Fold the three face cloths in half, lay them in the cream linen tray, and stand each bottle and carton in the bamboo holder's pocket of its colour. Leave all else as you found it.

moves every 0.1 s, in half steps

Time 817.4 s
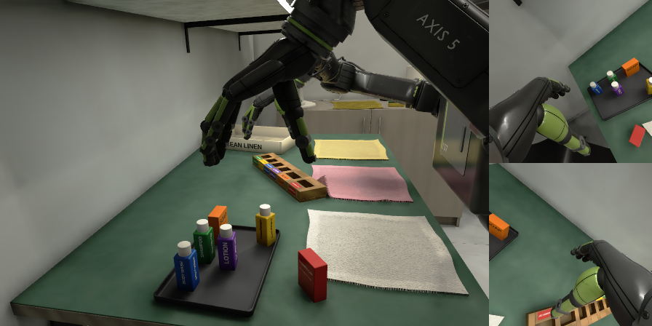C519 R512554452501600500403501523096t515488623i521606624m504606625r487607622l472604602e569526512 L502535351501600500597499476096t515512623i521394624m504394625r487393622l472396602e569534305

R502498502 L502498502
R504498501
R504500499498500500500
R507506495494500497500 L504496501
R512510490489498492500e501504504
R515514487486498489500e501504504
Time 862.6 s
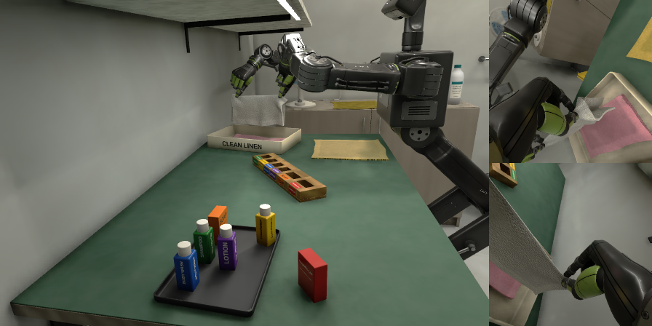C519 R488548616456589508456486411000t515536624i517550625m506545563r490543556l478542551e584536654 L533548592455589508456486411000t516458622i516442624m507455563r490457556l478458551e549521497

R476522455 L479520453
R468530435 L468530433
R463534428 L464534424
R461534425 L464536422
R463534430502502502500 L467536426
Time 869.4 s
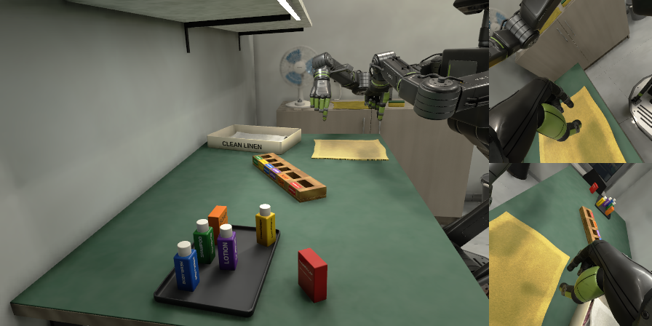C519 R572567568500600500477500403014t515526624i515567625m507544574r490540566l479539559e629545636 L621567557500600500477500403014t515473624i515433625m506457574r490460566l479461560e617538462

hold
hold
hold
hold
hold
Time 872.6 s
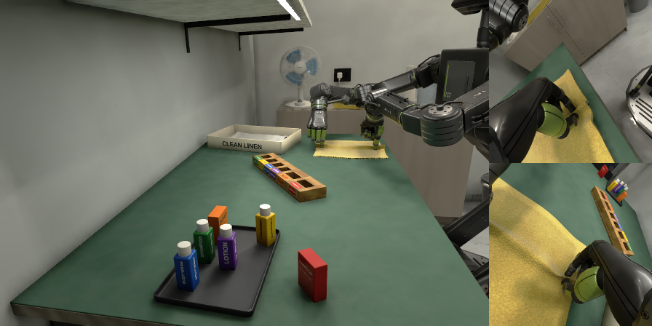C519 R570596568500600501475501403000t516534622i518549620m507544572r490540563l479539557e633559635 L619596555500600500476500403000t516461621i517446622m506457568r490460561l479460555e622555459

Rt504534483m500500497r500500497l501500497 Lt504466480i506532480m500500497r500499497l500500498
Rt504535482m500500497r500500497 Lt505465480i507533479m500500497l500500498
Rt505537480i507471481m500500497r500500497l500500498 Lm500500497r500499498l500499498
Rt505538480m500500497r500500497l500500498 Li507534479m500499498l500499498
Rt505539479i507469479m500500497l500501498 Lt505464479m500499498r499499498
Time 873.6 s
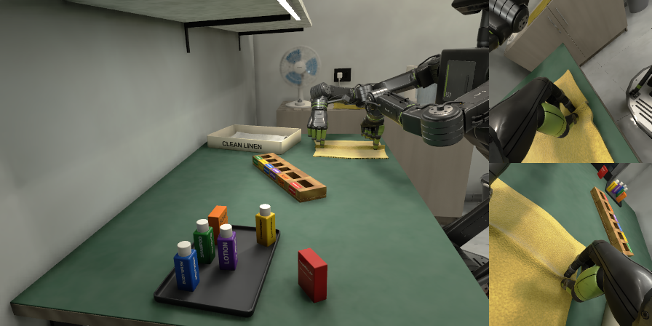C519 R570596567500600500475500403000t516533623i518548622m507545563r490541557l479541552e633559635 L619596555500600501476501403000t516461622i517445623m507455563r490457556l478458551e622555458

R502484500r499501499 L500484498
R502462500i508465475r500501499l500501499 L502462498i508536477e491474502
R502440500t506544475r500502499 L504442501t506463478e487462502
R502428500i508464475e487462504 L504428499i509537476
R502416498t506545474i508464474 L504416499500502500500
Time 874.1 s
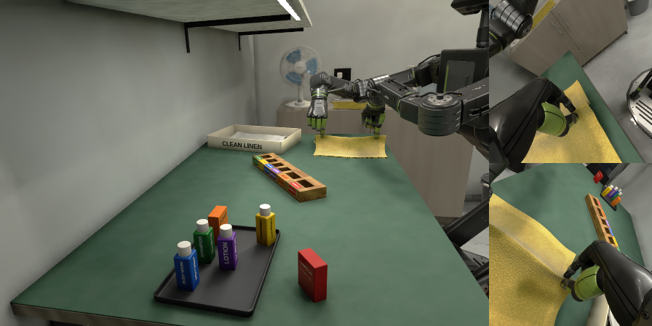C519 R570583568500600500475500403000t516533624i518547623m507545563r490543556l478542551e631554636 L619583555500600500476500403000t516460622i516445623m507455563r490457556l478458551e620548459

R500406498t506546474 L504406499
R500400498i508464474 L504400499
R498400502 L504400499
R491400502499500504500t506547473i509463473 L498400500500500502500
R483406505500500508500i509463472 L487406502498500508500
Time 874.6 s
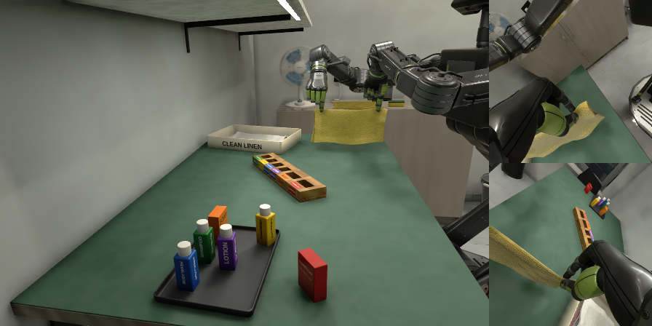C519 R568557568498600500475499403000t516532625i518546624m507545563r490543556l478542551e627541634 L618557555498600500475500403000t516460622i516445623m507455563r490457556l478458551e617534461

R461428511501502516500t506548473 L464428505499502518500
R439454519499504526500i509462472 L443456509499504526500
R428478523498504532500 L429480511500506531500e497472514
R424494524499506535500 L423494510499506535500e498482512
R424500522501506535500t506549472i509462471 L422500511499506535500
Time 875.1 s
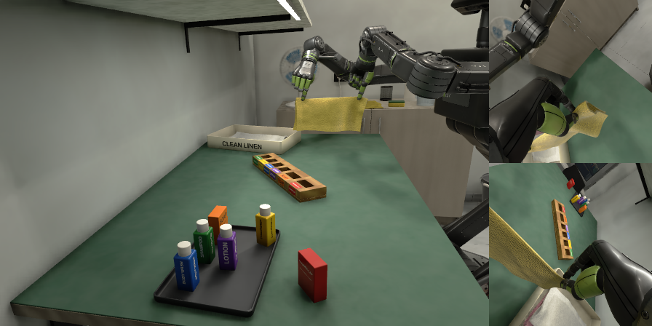C519 R550549573473596500472492404000t515532625i518546624m507545563r490543556l478542551e625535631 L599549558473596500472492404000t516460622i516445623m507455563r490457556l478458551e615525466

R427500520501506535500i509462471 L427502510499506535500
R439500519500506531500e498502500 L437502508500506531500
R455500514500506522500e498504498 L454500505500506522500
R474498509499504514500e498504498 L477500504500504512500
L494500499
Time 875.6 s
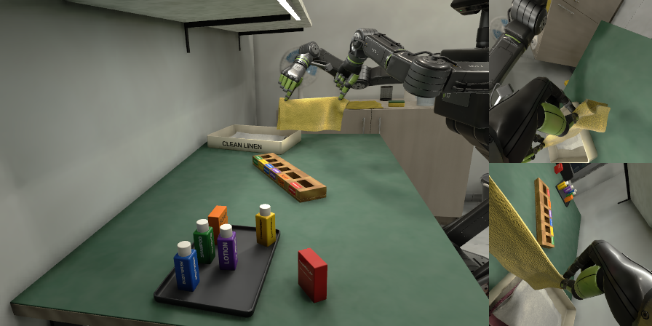C519 R536549577455589501470487406000t515533625i518546624m507545563r490543556l478542551e624537630 L585549560455589501470487405000t516460622i516444623m507455563r490457556l478458551e615525469

L503500496500500502500
L505500497
hold
hold
B503500499
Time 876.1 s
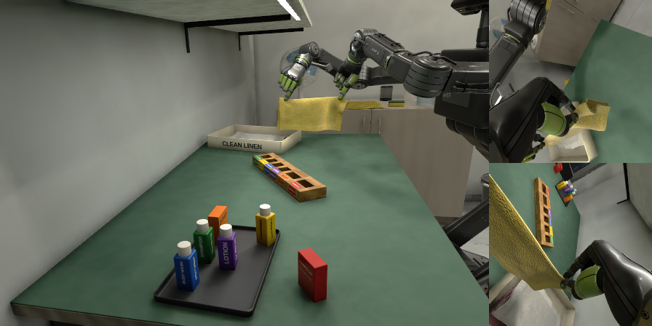C519 R536549577455589501470486406000t515533625i518546624m507545563r490543556l478542551e624537631 L585549560455589501470486405000t516460622i516444623m507455563r490457556l478458551e615525469

B510499496
B521498491
B531497486
B539496483
B545495481
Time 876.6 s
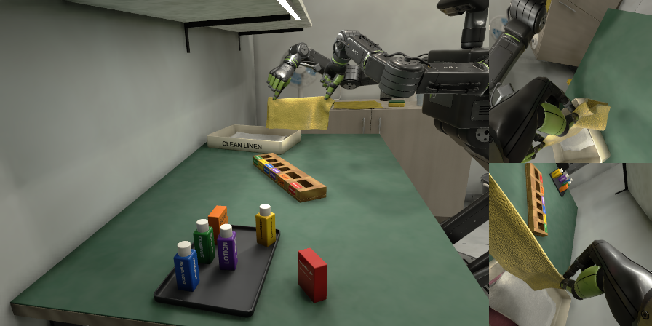C519 R524549587455589504466486407000t515533625i518546624m507545563r490543556l478542551e616537635 L572549567455589503466486407000t516460622i516444623m507455563r490457556l478458551e600525474

B550494478
B553494477
B553494477
B551495478
B547495479
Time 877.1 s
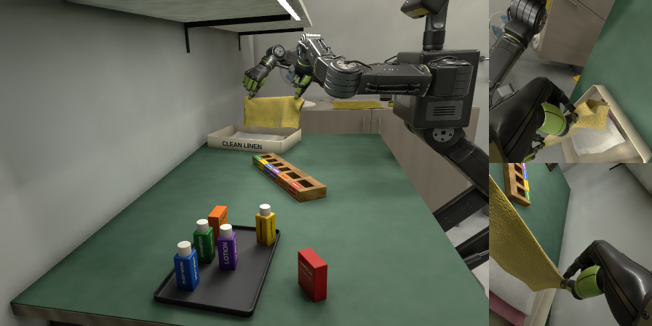C519 R500549606455589507458486410000t515533625i518546624m507545563r490543556l478542551e596537647 L546549583455589507458486410000t516460622i516444623m507455563r490457556l478458551e567525488

B542496482
B534496485
B525497489
B516498493
hold
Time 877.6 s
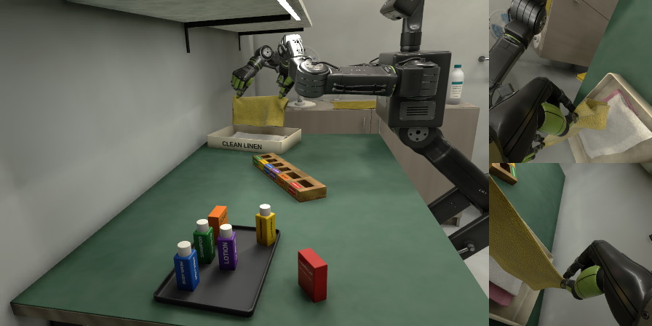C519 R489549618456589509454486412000t515533625i518546624m507545563r490543556l478542551e585537655 L534549593456589509455486412000t516460622i516444623m507455563r490457556l478458551e548524497

Ri509462471
hold
hold
hold
hold
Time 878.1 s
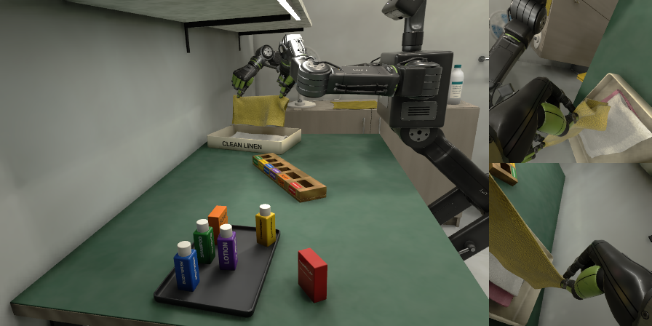C519 R489549617456589509454486412000t515533625i518546624m507545563r490543556l478542551e585537655 L534549592456589509455486412000t516460622i516444623m507455563r490457556l478458551e548525497

hold
hold
L502498498
R502498498 L502498498
hold
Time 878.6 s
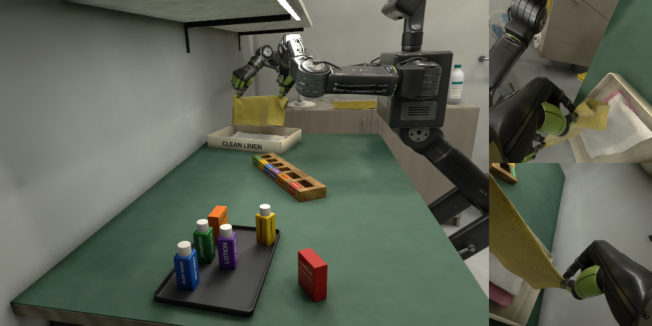C519 R489549617455589509454486412000t515533625i518546624m507545563r490543556l478542551e585537655 L534548592456589509455486412000t516460622i516444623m507455563r490457556l478458551e548525498

R501498496 L501500494
R492504478 L492508478
R480514457 L482516456
R469522437 L472524435
R463526426 L465528426
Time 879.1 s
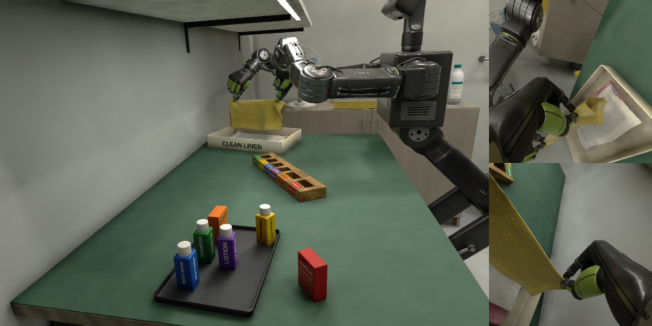C519 R484553608456589509454486412000t515533625i518546624m507545563r490543556l478542551e581537649 L529552583456589509455486412000t516460622i516444623m507455563r490457556l478458551e548528491

R460526421500498500500 L464530422500498500500
R461528425 L466532424
R474536446 L476540444
R488546475i509462471 L489548473
R506548513 L508548510e503522496
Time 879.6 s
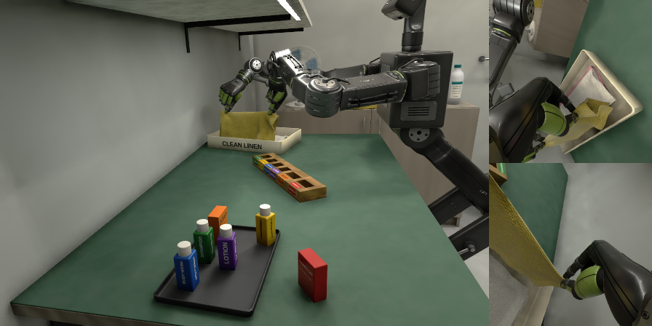C519 R477562594456589509455487412000t515533625i518546624m507545563r490543556l478542551e575539636 L522562570456589509455487411000t516460622i516444623m507455563r490457556l478458551e551535478

R521544541 L525546537e497518516
R530540555 L534544554e492514533
R532540555e531530549 L534544554e491522537
R531540551 L531542549e495522538
R527538548 L530542546e496516534
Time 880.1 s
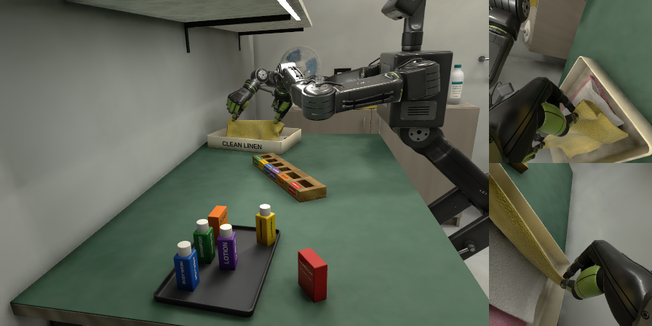C519 R484574608455589509455486412000t515533625i518546624m507545563r490543556l478542551e582547648 L529573583455589509455486411000t516460622i516444623m507455563r490457556l478458551e549539486

R526544544498498500500 L529546542498500502500e497522538
R525542539498498502500 L527544540e499524538
R523540537498500502500 L528544536498500502500e499520535
R521542537498500502500 L526544534498500502500
R520540532 L525542531498500502500
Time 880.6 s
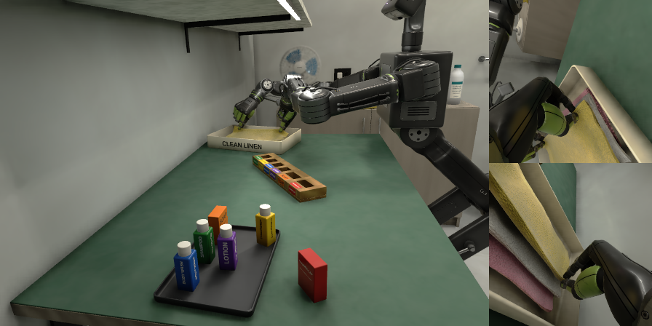C519 R489585618454589507456484412000t515533625i518546624m507545563r490543556l478542551e590555655 L534585593454589506456484412000t516460622i516444623m507455563r490457556l478458551e549544495

R517532528498498502500 L521538529498500502500
R511520518 L515524515
R507508507498500500500 L509510504
hold
hold
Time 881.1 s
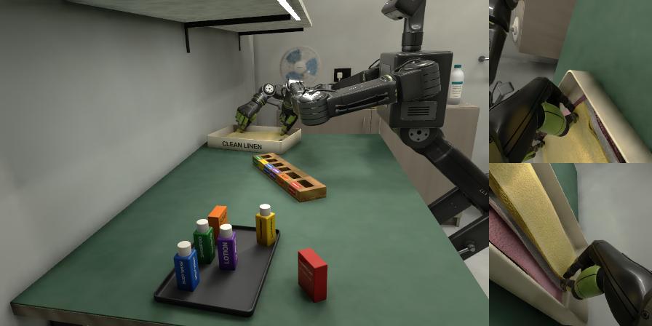C519 R491589621454588505457483412000t515533625i518546624m507545563r490543556l478542551e594558658 L536589597454588505456483412000t516460622i516444623m507455563r490457556l478458551e549546499

L507502497500500500500
R502498500t506545475i508466475m500500501r500500501l500500501 L506500499t505467481i508534480m500500501
R504494503t503527489i503485491m500499505r500499502 L508496502t502484493i504518492m500500502r500500503l500500502
R507484507502500498500t500503498i498511500m500501507r500499505l501498505 L511488506502502498500t500505500i500497500m500501506r500504506l501502504
R510470512507502497500t500494499i498520501m500499509r500498505l501497508 L512474511507502497500t499513502i498488502m500501506r500503509l501503507
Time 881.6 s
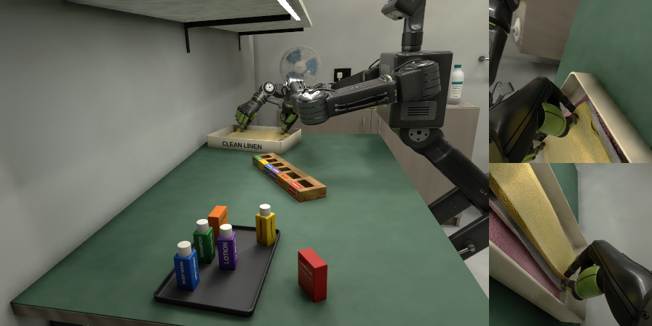C519 R492587623454589507456484412000t515534624i517552624m507545568r490542559l478540554e594558658 L537587598454589507456484412000t515463622i516443623m507456567r490459560l478460554e549546500

R508450510507502497500t500492499i497521501m499499507r500499504 L513454509507502497500t499514502i498487502
R508428500i498516501 L507432503i499490502l500501504
R509418498500502498500t500497501i499504501r500500502 L504420489500496498500t500503500i500497500m500500502r500500502
R514422501499506496500m500500501r500500502 L504424466501486496500r500500501
R522440502499512496500i500497500r500500502 L503444443501476496500i500501500m499500502
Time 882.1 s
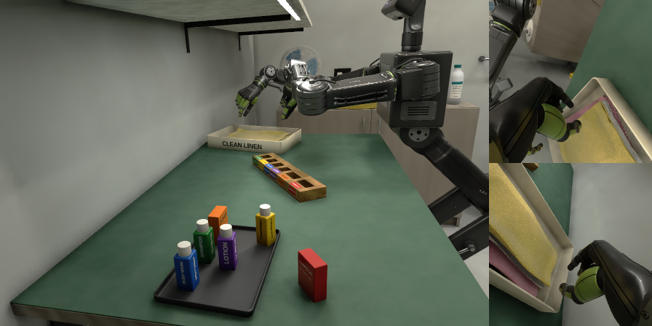C519 R494569625457590510452487413015t515526625i515569626m506543574r490541564l479539559e593549661 L538569595456590506461487409015t515474624i515432625m507456571r490460566l478461559e548538499

R528468503499516494500t500501500r500500502 L504472425501466494500m499500502
R531490506499518494500 L504492417500462492500i500501500m500500502e507492434
R531496508497518493500r500499501 L502498415500462492500m500500502e511494433
R531496508497518493500r500499501 L504498415501462494500m500500502e515494434
R531496506497518493500 L504498415501460494500e517498432
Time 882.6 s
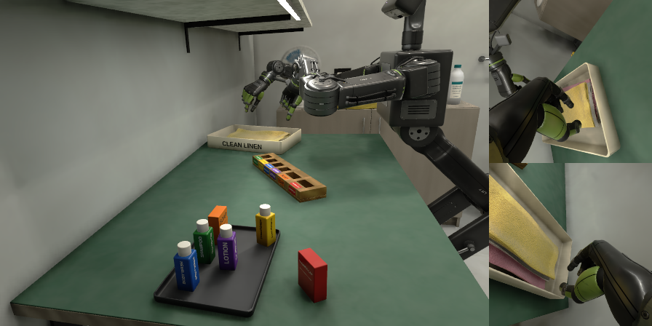C519 R502567627464592515438488423013t515527624i515568625m506543574r490540566l479539559e598547666 L539567572462592492494489401014t515474624i515433625m506456574r490460566l478461559e550536481

R533496506497518493500 L505500413502462492500e522498431
R533494508497518493500 L502496415502462492500
R531492510497518493500 L503496413503462494500
R531496508497518493500e517490516 L504498415503462494500
R531496508497518493500 L505498413503462494500
